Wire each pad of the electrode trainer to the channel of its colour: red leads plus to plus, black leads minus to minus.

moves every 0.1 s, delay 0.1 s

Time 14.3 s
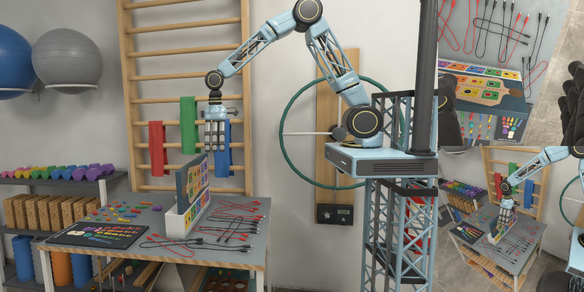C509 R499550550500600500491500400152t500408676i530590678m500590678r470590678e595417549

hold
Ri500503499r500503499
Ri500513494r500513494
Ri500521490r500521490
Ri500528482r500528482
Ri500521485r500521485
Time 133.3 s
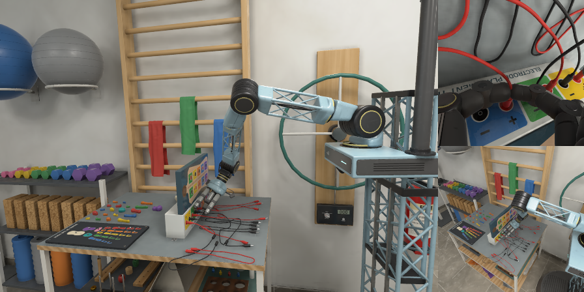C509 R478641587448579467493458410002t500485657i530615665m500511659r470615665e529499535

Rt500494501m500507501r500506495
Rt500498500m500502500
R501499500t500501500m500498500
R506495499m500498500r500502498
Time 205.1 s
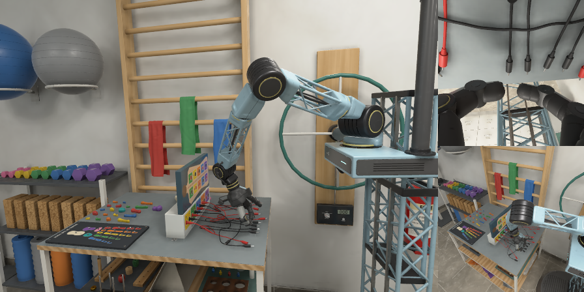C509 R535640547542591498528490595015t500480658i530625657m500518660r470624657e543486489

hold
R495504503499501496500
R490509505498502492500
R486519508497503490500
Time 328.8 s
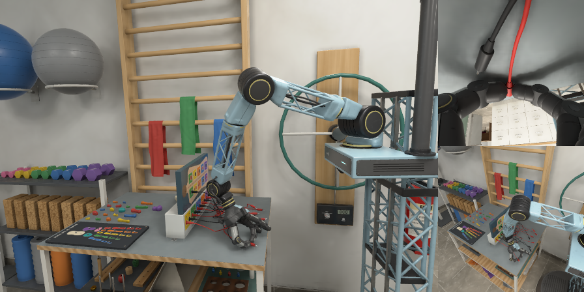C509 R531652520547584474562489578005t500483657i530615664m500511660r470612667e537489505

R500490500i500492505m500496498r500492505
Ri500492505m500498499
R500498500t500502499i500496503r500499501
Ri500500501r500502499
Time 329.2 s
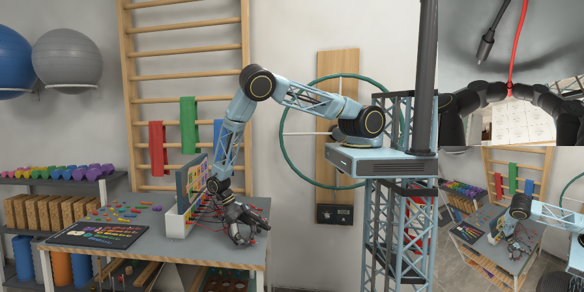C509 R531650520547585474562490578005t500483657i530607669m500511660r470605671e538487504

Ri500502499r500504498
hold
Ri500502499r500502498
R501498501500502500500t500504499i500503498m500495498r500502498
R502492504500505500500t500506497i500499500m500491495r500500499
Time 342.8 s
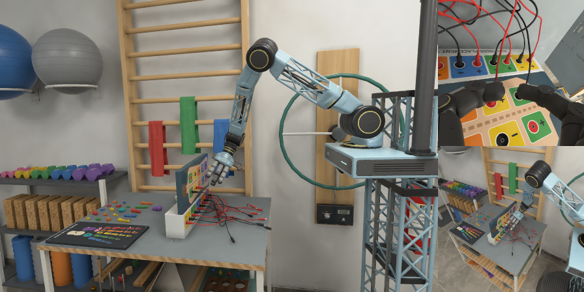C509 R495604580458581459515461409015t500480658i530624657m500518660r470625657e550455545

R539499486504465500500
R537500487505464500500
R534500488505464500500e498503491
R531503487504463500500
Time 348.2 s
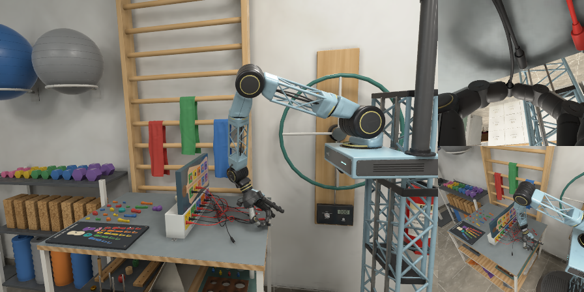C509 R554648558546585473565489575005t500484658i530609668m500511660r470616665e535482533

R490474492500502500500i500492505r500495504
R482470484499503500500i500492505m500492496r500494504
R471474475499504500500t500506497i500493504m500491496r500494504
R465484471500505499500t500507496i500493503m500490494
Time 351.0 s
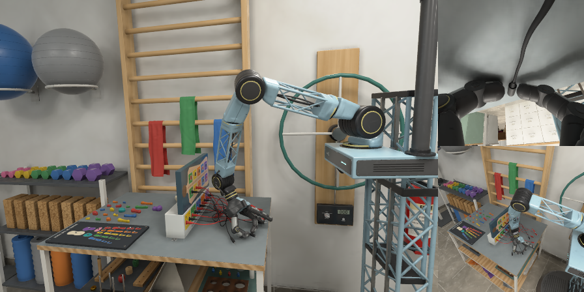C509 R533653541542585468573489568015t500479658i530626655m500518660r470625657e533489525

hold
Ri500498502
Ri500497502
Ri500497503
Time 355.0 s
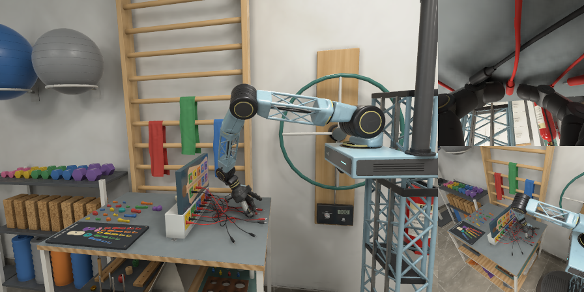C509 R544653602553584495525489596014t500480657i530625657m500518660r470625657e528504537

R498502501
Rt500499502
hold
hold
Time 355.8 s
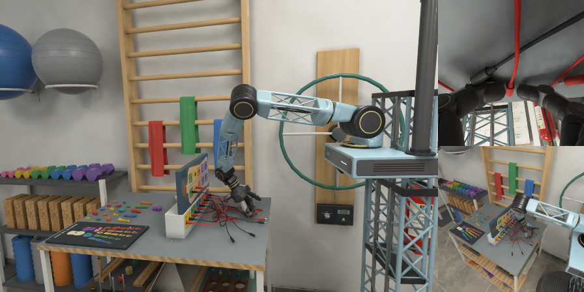C509 R544653602553585495525490596013t500481657i530625657m500517660r470625657e528504537

Rm500495500
Rt500503500m500495500
Rt500503500m500495500
Rt500500499i500499501m500498499r500499501
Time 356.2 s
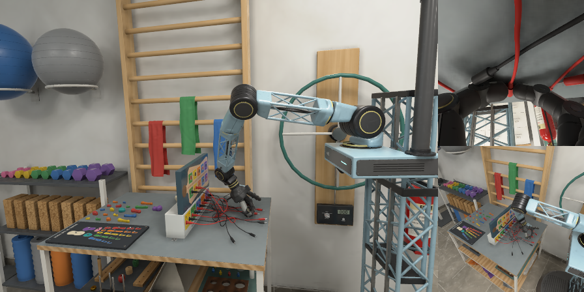C509 R543653602553585495525490596005t500484657i530625657m500512660r470625657e528504537

Rt500502499i500495504m500495497r500495504
R501502500t500503499i500493506r500493506
R501498500i500493506r500493506
R501494500i500492506r500492506
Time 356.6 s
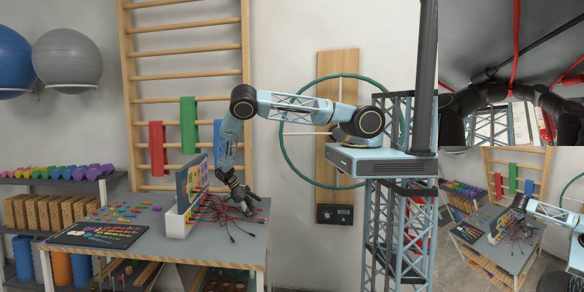C509 R544653602553585495525489596005t500484657i530620661m500512660r470620661e528504537

R501490500i500492506r500492506
R500489500t500502499i500493505m500496498
R500492500i500495503r500496503
Rr500498501
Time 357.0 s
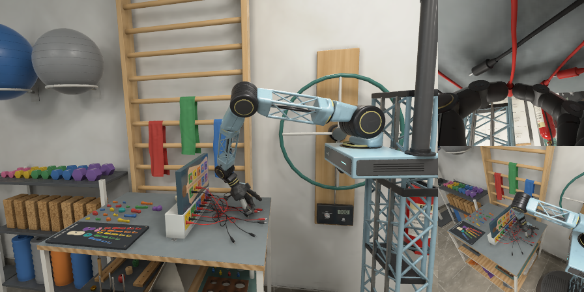C509 R544650602553585495525489596005t500484658i530611668m500512660r470611668e529501536

Rr500500499
Rr500501499
Rr500500499
R500495500t500504498i500501499m500493497
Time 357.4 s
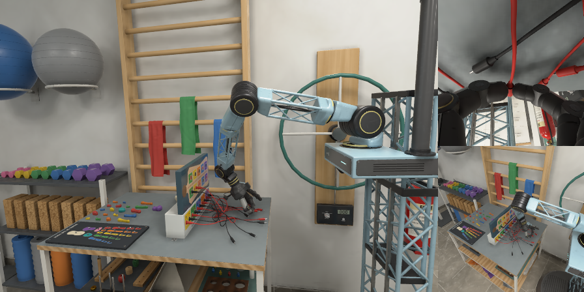C509 R544650602553584495525489596005t500484658i530609669m500512660r470611667e529501536

R500486500500501500500t500506496i500498501m500489494r500496503
R501473499500505500500t500508496i500493504m500487493r500494504
R503462498501510500500i500492505r500493504
R503459497502518499500i500492505r500492505
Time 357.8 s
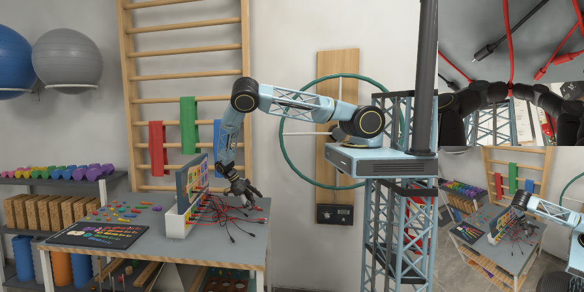C509 R544640602553585492532489594004t500484658i530604671m500512660r470605671e531494535

R502463497502526498500t500510494i500492504m500484490r500492504
R499472497502533498500t500512493i500494503m500481488r500493504
R496479498502536497500m500480487r500495502
R492484497502537497500t500513492m500479487r500498501
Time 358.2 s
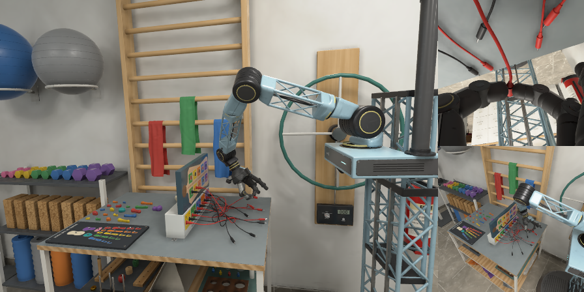C509 R544629600549584477562485577004t500484658i530597675m500512660r470598675e533487538

R487486498502536497500t500514491i500501499m500479486r500501499
R483487499502536497500i500503499m500478486r500503499
R479488500501536496500t500515491m500477485
R476488500500536496500i500502499r500502499e502499518
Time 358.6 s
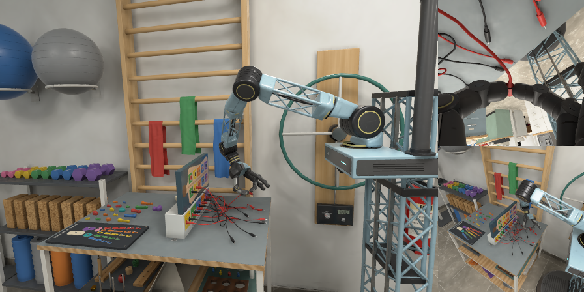C509 R538623599536584459590479537004t500484658i530599675m500511660r470598675e534485546

R475488501500536496500t500516490m500476484e502498516
R475487501500537497500e503496514
R475487501499537497500t500516489i500499500m500475482r500499500
R475488501499536497500
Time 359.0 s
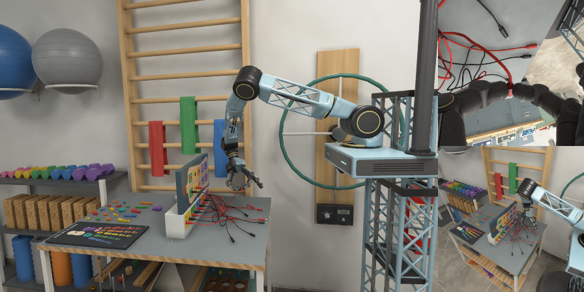C509 R526617599513582445595473483004t500484659i530599674m500512661r470599674e535483552

R474489501498536497500t500517488i500498501m500474481r500498501
R474489500498536497500
R474490500498537498500t500518488i500497501m500473480r500497501
R474491501497536498500
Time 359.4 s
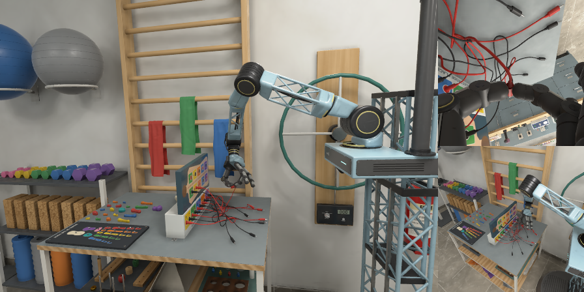C509 R515612599489581442573468440004t500484659i530597675m500512661r470597675e538479555

R474491500497536498500
R474491501497536498500e506486492
R474491500497536499500e506484487
R475494500497536500500e506485486
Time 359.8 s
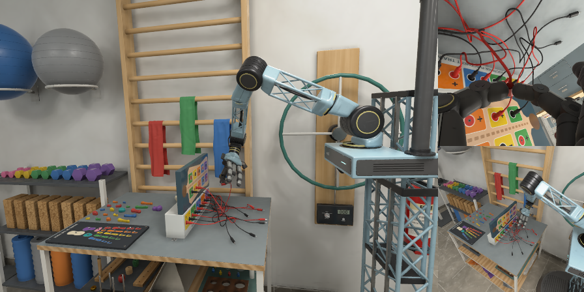C509 R506609600467579449540463416004t500485659i530595675m500512661r470595675e540474553

R474497500496536500500e505486485
R473504501497531500500
R472510502498524500500
R476514502499516500500
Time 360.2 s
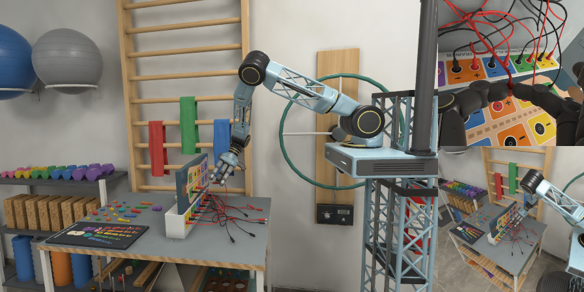C509 R493609601447578467496458409004t500485659i530595675m500512661r470595675e541470547

R482511503500509501500
R490506502
R496503501500501500500
R499501500t500514490i500498502m500477484r500498502
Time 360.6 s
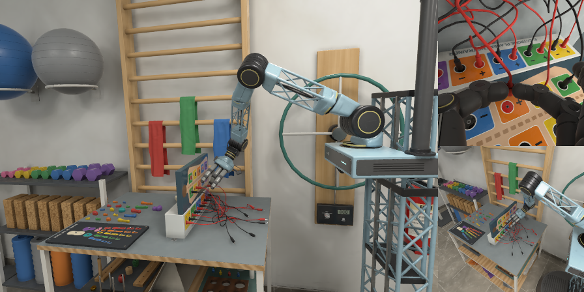C509 R488613602444577471489458410004t500485659i530595675m500512661r470595675e540472547

Rt500511493i500495503m500482489r500495503
Rt500509495m500486492
Ri500498501r500498501
Ri500501499r500501499
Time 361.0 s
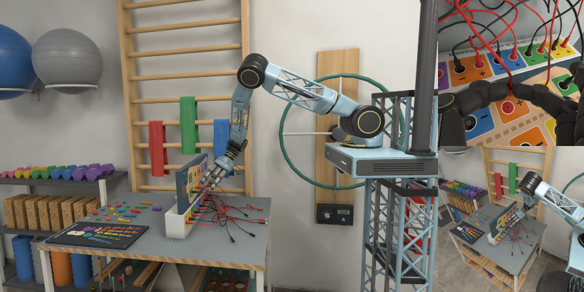C509 R488613602444577471489458410004t500484659i530591678m500511661r470591678e540472547

hold
hold
Rt500509494i500502499r500502499
hold
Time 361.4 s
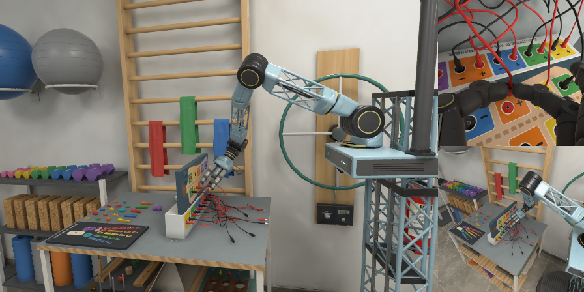C509 R488613602444577471489458410004t500484659i530593677m500512661r470593677e540472547

R498498502501500501500
R494493506501500502500
R491491507501500502500
R490493506
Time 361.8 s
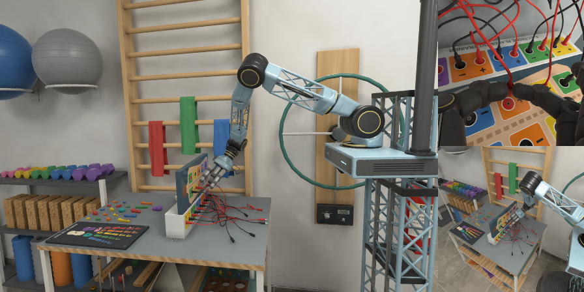C509 R486611603442577471490458410004t500484659i530593676m500512661r470593676e540471547

R491498503
R493500501
R495501500
R498500500500500501500
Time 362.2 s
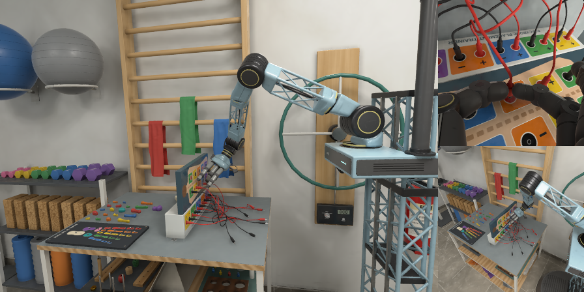C509 R483610604442577472490459410004t500484659i530593676m500512661r470593676e540472547

hold
hold
R500500500
hold
R498501500499499500500
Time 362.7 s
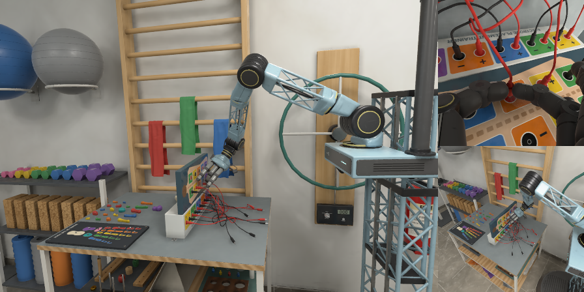C509 R483610604442576472490459410004t500484659i530593676m500512661r470593676e540472548

R496501500
R495501500
R495500500
hold
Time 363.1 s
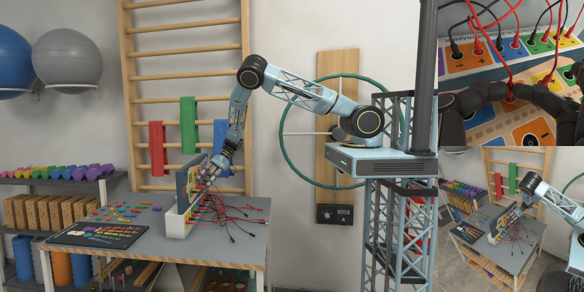C509 R481611604442576470491458410004t500484659i530593676m500512661r470593676e539473548

Rt500510493i500501500m500483489r500501500
Rt500512492m500481488
Rt500514491m500478486
Rt500515490m500476484
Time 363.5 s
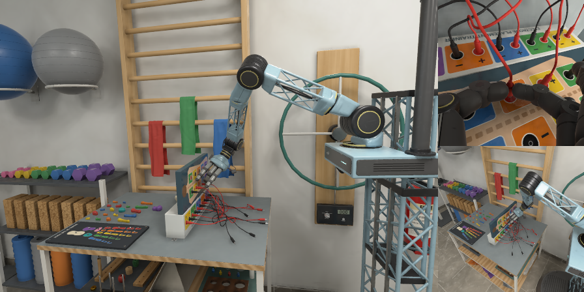C509 R481611604442576470491458410004t500484659i530595676m500512661r470595676e539473548

Rt500518488m500473480
hold
R498499499500499500500
R498498498500498500500
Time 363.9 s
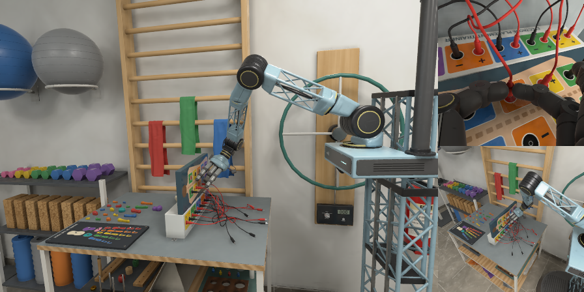C509 R481611604442576470491458410004t500485659i530595676m500512661r470595676e539473548

R497498497501497501500
R497498496501497502500
R496499496
R495499497
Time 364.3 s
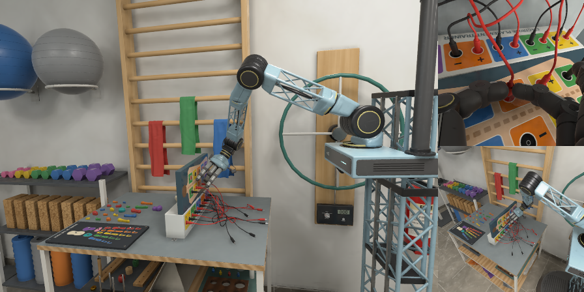C509 R481610604442576469494458409004t500485659i530595676m500512661r470595676e539473549

R493500498
R492500498
R493500498
hold
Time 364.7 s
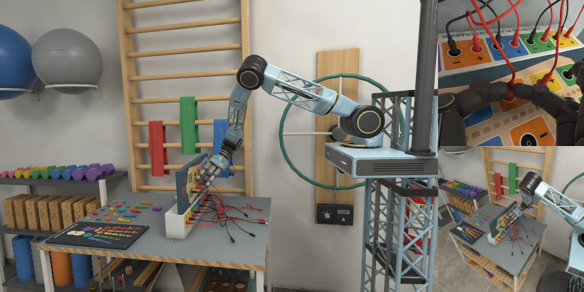C509 R480610604442576469494458409004t500485658i530595676m500512661r470595676e539473549

R494500498
hold
hold
R494500498
R493500498t500519487m500469476
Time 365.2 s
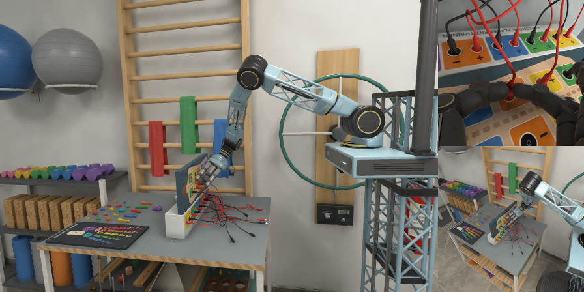C509 R480610604442576469494458409004t500485658i530595676m500512661r470595676e539473549

R494500498m500469475
R495500498t500515490m500475482
Rt500505497m500490495
Rt500499500m500500501
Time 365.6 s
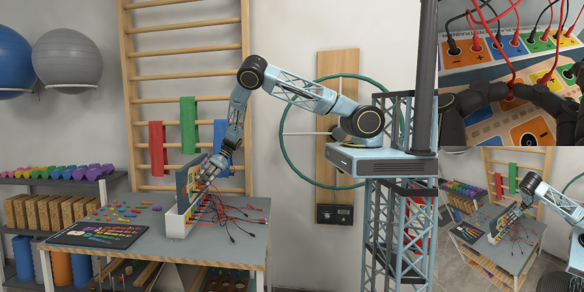C509 R480610604442576469494458409004t500485658i530595676m500512661r470595676e539473549

R495500498500499500500m500501500
Rt500499500
Rt500499500m500502500
Rt500496500m500504500
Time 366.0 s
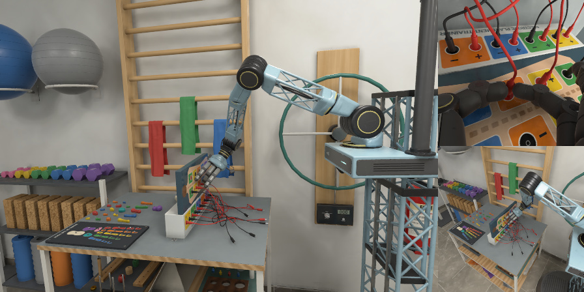C509 R479610604442575468495458409006t500484658i530595676m500513661r470594677e539474549

Rt500494500i500510495m500506500r500509496
Rt500495500i500519490m500505499r500515492
Rt500499500i500520488m500502499r500528482
R501500499i500516489r500525482
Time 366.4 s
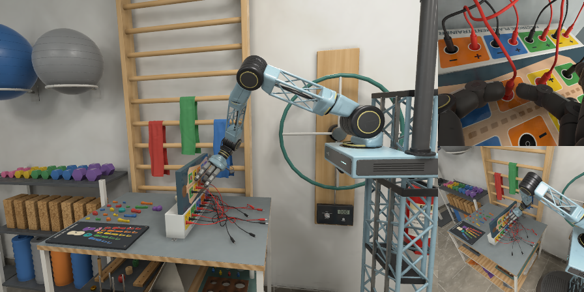C509 R478610603442575468495458409016t500479658i530607670m500518661r470604672e539474549

R508502497500500496500i500511492r500517487e499502494
R514505496499499492500i500510492
R511506496499499493500r500502499
R504505499
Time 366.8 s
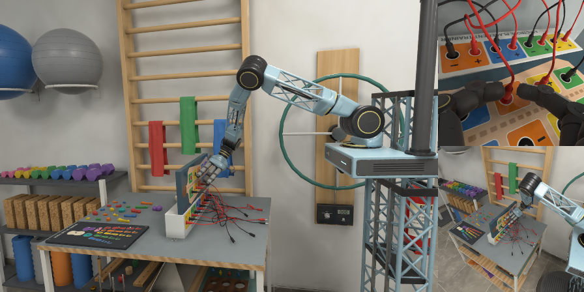C509 R481611602446578468494458409015t500480658i530621661m500518661r470624657e539474547

Ri500502498
R500501500
hold
Rt500504500m500496500
